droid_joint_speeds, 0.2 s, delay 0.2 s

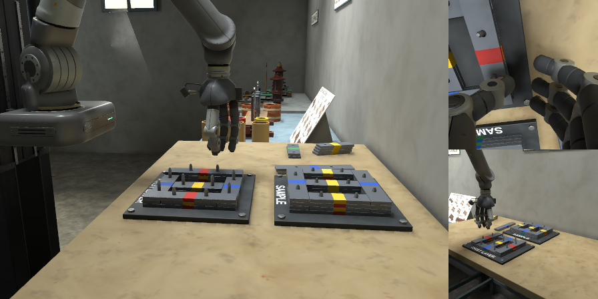R joints 19 19 29 124 -26 46 -72, 484 46 95, 0 0 -100, 19 98 0, 21, tips 0 -23 176, 30 21 178, 0 21 178, -30 21 178. Torso joints 771. Base. Camera 633 -977 334, -13 96 -24, 99 13 -1

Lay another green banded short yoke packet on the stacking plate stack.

[-0.64, 0.35, -0.24, -0.62, -0.09, 0.27, 1.22, 0.86, 0.000, 0.000, 0.000, 0.000, 0.000, 0.000, 0.000, 0.000, 0.000, 0.000, 0.000, 0.000, 0.000, 0.000, 0.000, 0.00]
